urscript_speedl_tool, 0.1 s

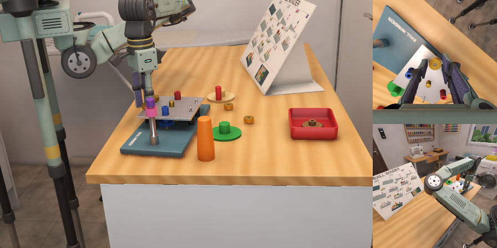R -131 397 1083, 0 100 0, -45 0 89, 33. Base. Camera 473, -3 40 92, 100 6 0

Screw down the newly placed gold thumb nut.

speedl(in_tool([0.000, 0.000, 0.000, 0.02, 0.01, -2.13]), a=5)
rq_move(185)
set_base([0.000, 0.000, 0.00])
